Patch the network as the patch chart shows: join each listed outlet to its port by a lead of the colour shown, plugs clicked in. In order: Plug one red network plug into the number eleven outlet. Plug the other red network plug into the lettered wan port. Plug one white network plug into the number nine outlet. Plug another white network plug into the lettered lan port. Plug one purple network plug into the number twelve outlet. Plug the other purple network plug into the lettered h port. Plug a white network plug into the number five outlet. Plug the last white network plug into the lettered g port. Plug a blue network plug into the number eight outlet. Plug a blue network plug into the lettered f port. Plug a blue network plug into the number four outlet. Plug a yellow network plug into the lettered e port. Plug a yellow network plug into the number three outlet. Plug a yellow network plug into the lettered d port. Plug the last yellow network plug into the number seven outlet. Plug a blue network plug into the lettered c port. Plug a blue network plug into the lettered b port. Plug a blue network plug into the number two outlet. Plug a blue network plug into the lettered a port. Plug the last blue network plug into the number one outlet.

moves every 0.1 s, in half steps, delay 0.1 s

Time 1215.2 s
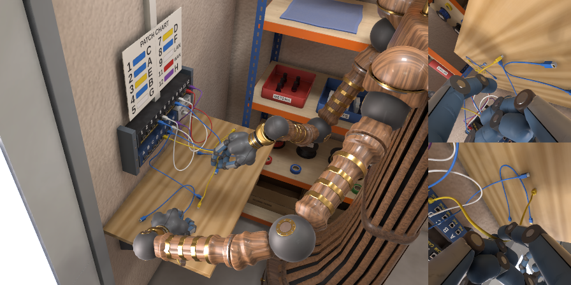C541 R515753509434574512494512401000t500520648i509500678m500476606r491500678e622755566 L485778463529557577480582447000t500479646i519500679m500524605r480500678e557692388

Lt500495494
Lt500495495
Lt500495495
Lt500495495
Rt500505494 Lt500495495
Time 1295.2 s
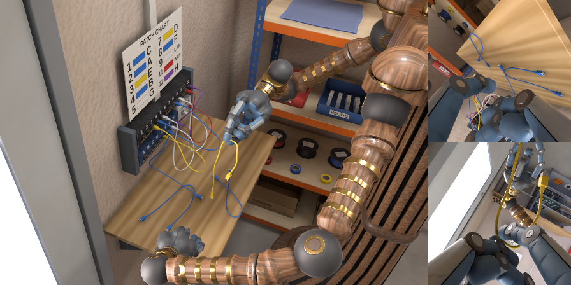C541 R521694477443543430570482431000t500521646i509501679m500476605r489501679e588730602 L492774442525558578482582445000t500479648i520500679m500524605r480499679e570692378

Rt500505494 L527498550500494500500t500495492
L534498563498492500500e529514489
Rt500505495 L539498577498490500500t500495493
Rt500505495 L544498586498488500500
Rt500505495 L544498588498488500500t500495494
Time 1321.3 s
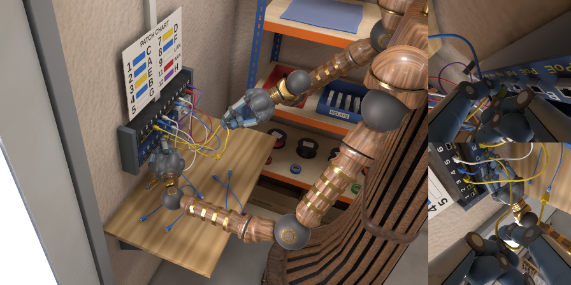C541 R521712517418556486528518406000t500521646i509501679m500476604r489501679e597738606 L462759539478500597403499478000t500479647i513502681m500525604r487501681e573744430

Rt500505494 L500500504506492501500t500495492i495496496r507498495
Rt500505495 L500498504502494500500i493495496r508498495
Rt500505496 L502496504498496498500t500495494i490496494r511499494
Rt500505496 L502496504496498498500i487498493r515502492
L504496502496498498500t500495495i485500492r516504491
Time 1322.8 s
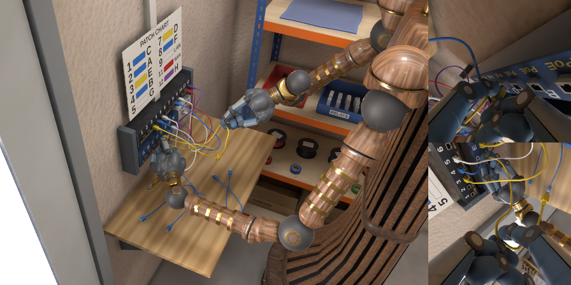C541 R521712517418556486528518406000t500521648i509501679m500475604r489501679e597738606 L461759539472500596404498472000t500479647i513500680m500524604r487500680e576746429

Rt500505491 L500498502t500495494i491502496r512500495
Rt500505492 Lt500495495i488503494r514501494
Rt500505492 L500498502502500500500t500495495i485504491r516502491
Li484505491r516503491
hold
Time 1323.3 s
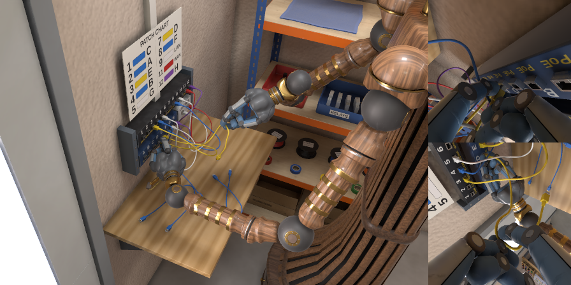C541 R521712517418556486528518406000t500521646i509501679m500476604r489501679e597738606 L461759539472501596404496472000t500479648i513499681m500524605r487499681e575745429

Rt500505494
Rt500505495
Rt500505496
hold
L498500502
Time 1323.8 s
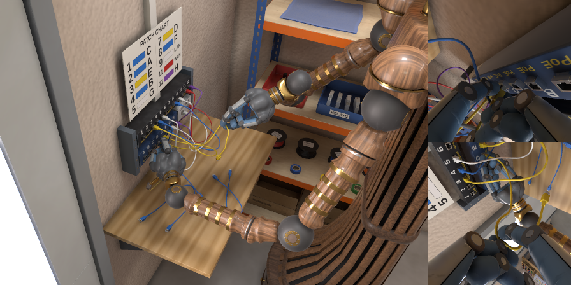C541 R521712517418556486528518406000t500521648i509501679m500476605r489501679e597738606 L461759539473501596404496473000t500479648i513500681m500524605r487499681e575745429

Rt500505491 L498500502502500500500
Rt500505492
Rt500505492 L498500500502498500500
hold
Rt500505494
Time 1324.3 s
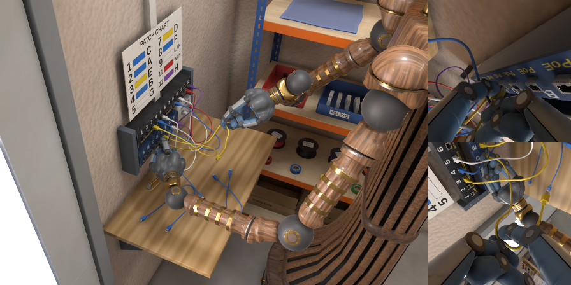C541 R521712517418556486528518406000t500521646i509501679m500476604r489501679e597738606 L461759539472500596404497472000t500479648i513500680m500524605r487499681e575746430

hold
Rt500505495
Rt500505496
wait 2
Rt500505491 L498500502500500502500
Rt500505492 L498500502503500506500
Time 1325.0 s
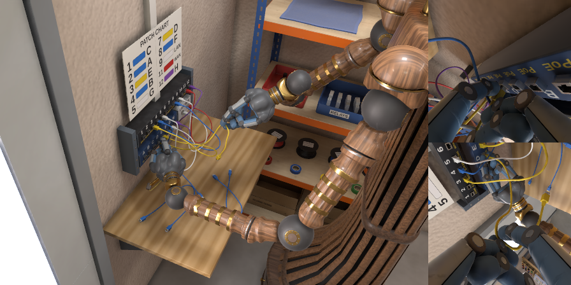C541 R521712517418556486528518406000t500521648i509501679m500476605r489501679e597738606 L461759539472500596404497472000t500479648i513500680m500525604r487499681e575746430

Rt500505492 L498500502503498508500
L498500502503498510500
Rt500505494 L498500502503498510500
L498500502
Rt500505495 L498500502500500504500
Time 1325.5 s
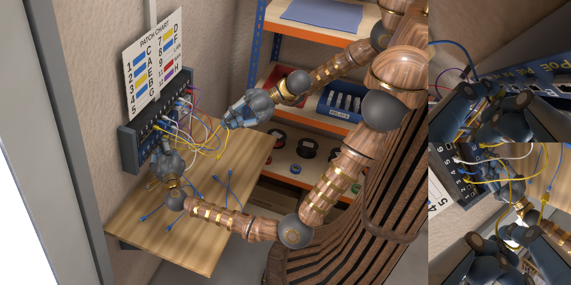C541 R521712517418556486528518406000t500521646i509501679m500476604r489501679e597738606 L461760539473495596404491472000t500479648i513499680m500524605r487499681e576747433

Rt500505496 L498500502500500502500
L498498502
hold
Rt500505491
Rt500505492 L498498502498498498500
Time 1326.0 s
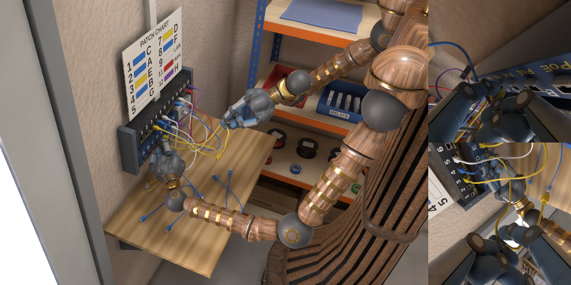C541 R521712517418556486528518406000t500521648i509501679m500476605r489501679e597738606 L461760539473495596404490473000t500479648i512500680m500524604r487499681e576747433

Rt500505492 L498498502498498496500
L500498502497498492500
L500498502495500490500
Rt500505494 L498496502495500490500
Rt500505495 L498496502495498490500
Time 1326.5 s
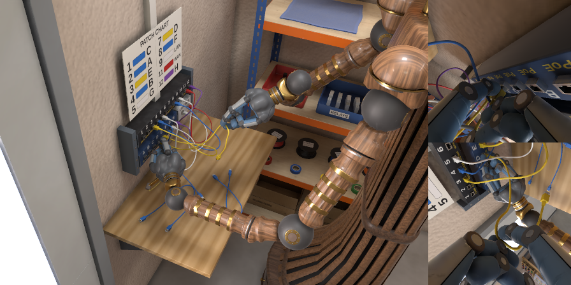C541 R521712517418556486528518406000t500521646i509501679m500476604r489501679e597738606 L461760539473499596404495473000t500479648i512500680m500524605r487499681e576746431

Rt500505496 L498496502495498490500
Rt500505496 L498496502495500490500
L498496502495500492500
Rt500505491 L498498500497500494500
Rt500505492
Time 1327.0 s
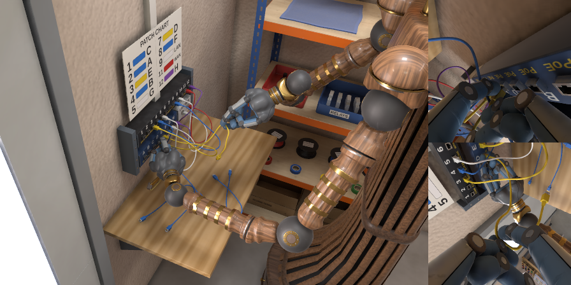C541 R521712517418556486528518406000t500521649i509501679m500476605r489501679e597738606 L461759539473505596404502473000t500479648i512500680m500525604r487498681e574744427

Rt500505492 L498498502
hold
hold
Rt500505494 L500500502500498504500
Rt500505495 L500500502503498506500
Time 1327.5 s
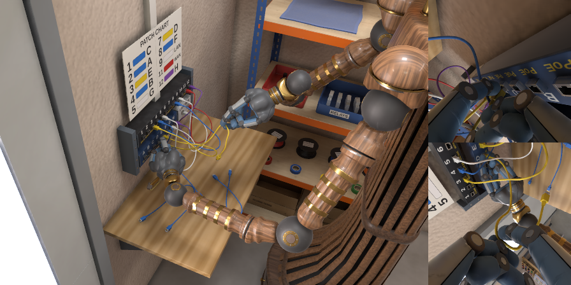C541 R521712517418556486528518406000t500521646i509501679m500476604r489501679e597738606 L461759539473505596404503473000t500479648i512500680m500524605r487498681e573743426

Rt500505496 L498500500503500508500
Rt500505496 L498502500503500510500
L498502502505498512500
Rt500505491
Rt500505492
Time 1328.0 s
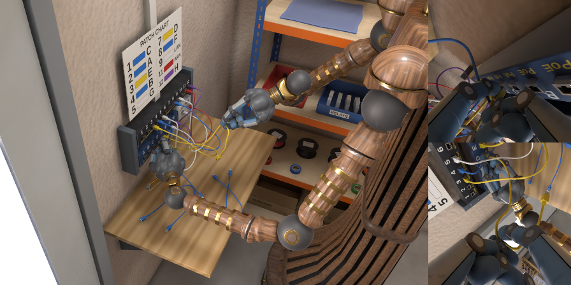C541 R521712517418556486528518406000t500521649i509501679m500476605r489501679e597738606 L461760539473499596404496473000t500479648i512500680m500525604r487499681e575746430

Rt500505492 L498498500498500496500t500495495i496500498r505502497
L498496500495500490500i494499496r507504495
L498496502495498488500t500494491i492499495r509505494
Rt500505494 L500496502495498490500t500495492i491501494r512507493
Rt500505495 L500496500495500492500t500495492i488502493r516509491
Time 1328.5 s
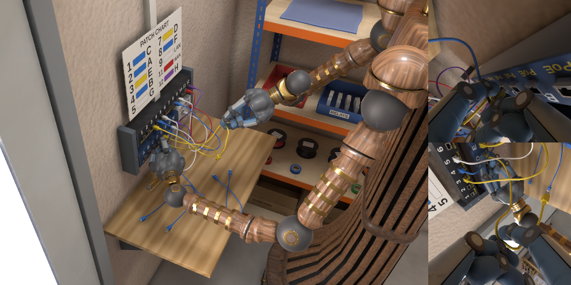C541 R520712517418556486528518406000t500521646i509501679m500476604r489501679e597738606 L461760540472504596404501472000t500479647i512499680m500524605r486498680e574744428

Rt500505496 L500498500498500498500i486503492r515510492
Rt500505496 L500500500503500506500
L500502500505498510500
Rt500505491 L498502500505498512500
Rt500505492 L498502500503498512500
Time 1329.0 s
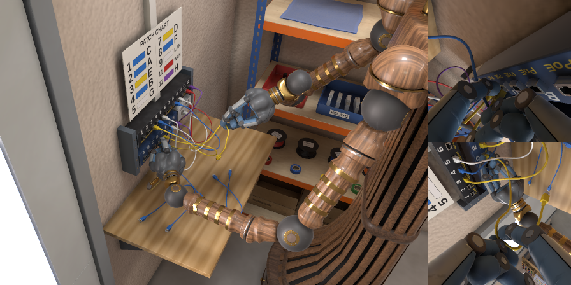C541 R521712517418556486528518406000t500521649i509501679m500476605r489501679e597738606 L461759540473502596404499473000t500479647i512501679m500525604r486501680e574744428

Rt500505492 L498502500503498508500
L498500500500500500500
L498498500497500494500
Rt500505494 L498498500497498492500t500494492i496499499r506498498
Rt500505495 L498498500495498490500i494499499r509497497
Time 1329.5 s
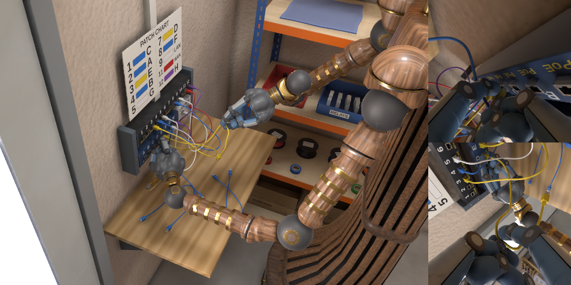C541 R520712517418556486528518406000t500521646i509501679m500476604r489501679e597738606 L461759540473501596404498473000t500479646i512500679m500524605r486501680e575745430

Rt500505496 L498496500495500490500t500495494i492499498r512497495
L500496502497500492500t500495494i489501495r514499493
Lt500495495i487504493r517502491
Rt500505491 Li488506493r516505491
Rt500505492
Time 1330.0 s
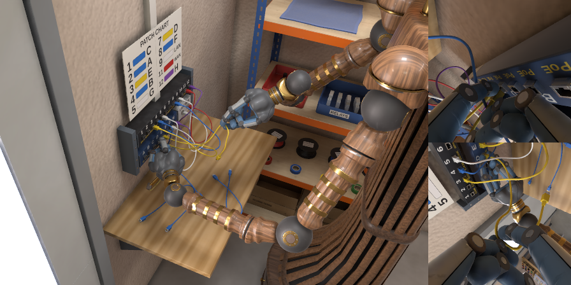C541 R520712517418556486528518406000t500521648i509501679m500476605r489501679e597738606 L460759539473505596404503472000t500479647i513498681m500525604r487497681e573743427

Rt500505492
hold
Rt500505494 Lt500495492i503500500r497500500
Li506500501r494500501
Rt500505495 Li507500501r493500501
Rt500505496 Lr494500501
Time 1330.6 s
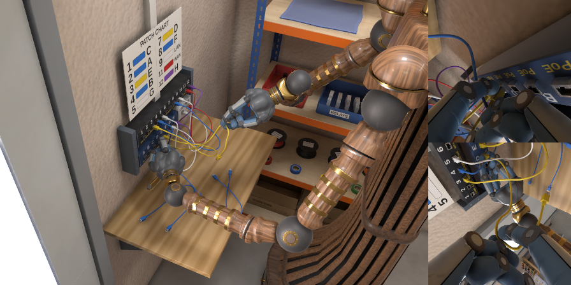C541 R520712517418556486528518406000t500521647i509501679m500476604r489501679e597738606 L460759539473505596404503472000t500479645i515500681m500524605r485499681e573743427

Lt500495494i501500499r498501499
Lt500495495
Rt500505491 Lt500495495i500500498r501501498
Rt500505492 Lt500495495
Rt500505492 Lt500495496i501500499r499500499
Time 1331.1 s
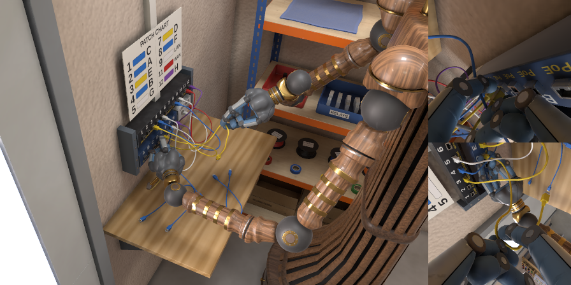C541 R521712517418556486528518406000t500521648i509501679m500476605r489501679e597738606 L460759539472505596404503472000t500479647i518500680m500525604r481500680e573743427

Lt500495496
Rt500505494 Lt500495495
Lt500494492
Rt500505495 Lt500495492
Rt500505496 L504498502t500495492
L508498499500496502500
L512498497503494506500
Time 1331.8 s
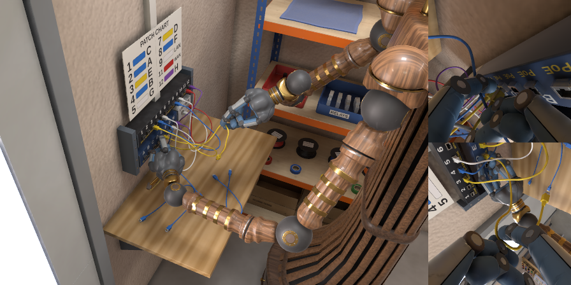C541 R520712517418556486528518406000t500521648i509501679m500475604r489501679e597738606 L460759539472505596404503472000t500479646i519500679m500524604r480500679e573743427

Rt500505491 L516498495505498506500
Rt500505492 L516496495505504506500t500495495
Rt500505492 L516498495504510504500t500495495
L516498499502516502500t500495496
L512496501500516500500t500495495
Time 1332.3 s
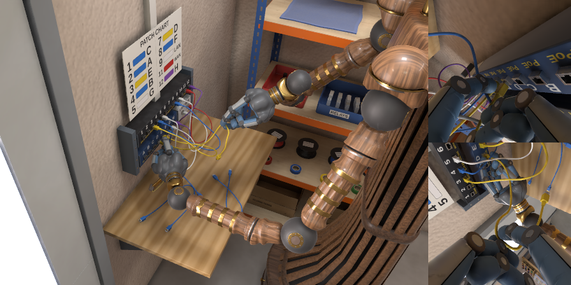C541 R521712517418556486528518406000t500521646i509501679m500476604r489501679e597738606 L464759538473500596404500473000t500479648i519500679m500525604r480500679e577746428

Rt500505494 L510496505500512500500t500494492
Rt500505495 L508498505500506500500t500495492
Rt500505496 Lt500495492
Rt500505496 Lt500495493
hold
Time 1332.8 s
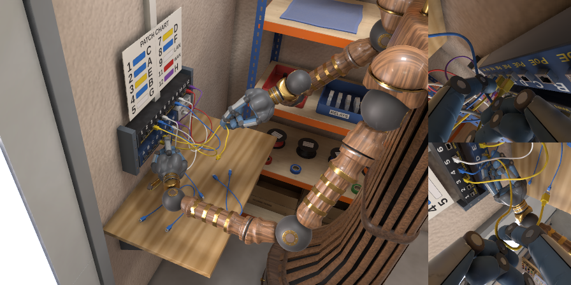C541 R520712517418556486528518406000t500521648i509501679m500475604r489501679e597738606 L466759538482500598402500482000t500479646i519500679m500524604r480500679e573744428

Rt500505491
Rt500505492 Lt500495495
Rt500505492 L502498500500498500500
L502498500500496500500t500495496
L504498500498494500500t500495495
Rt500505494 L504498500498494500500t500495492
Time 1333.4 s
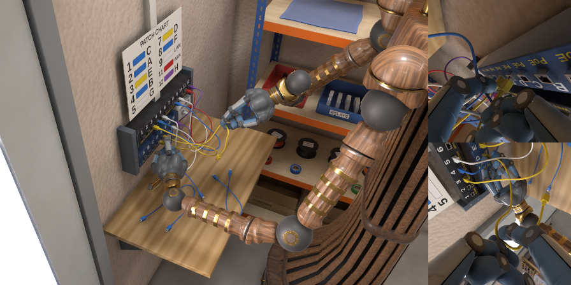C541 R520712517418556486528518406000t500521646i509501679m500476604r489501679e597738606 L465759538481500598402500481000t500479647i519500679m500525605r480500679e574744428

Rt500505495
Rt500505496 Lt500495492
Rt500505496
hold
Rt500505491 Lt500495495
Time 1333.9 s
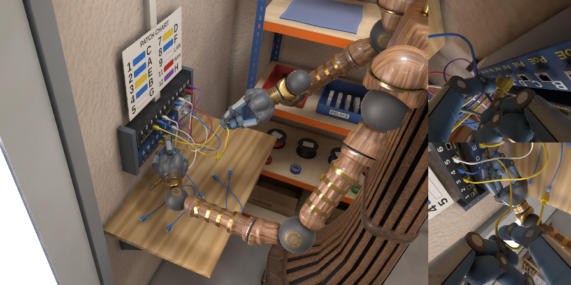C541 R520712517418556486528518406000t500521648i509501679m500476605r489501679e597738606 L465759538478501598402500478000t500479646i519500679m500524604r480500679e576745427

Rt500505492 Li492500499r508500499
Rt500505492 Lt500495495i490500497r509500498
Lt500495496i490500497r510500498
Lt500495494i489500495r511500495
Rt500505494 Lt500494492i488500495r512500495
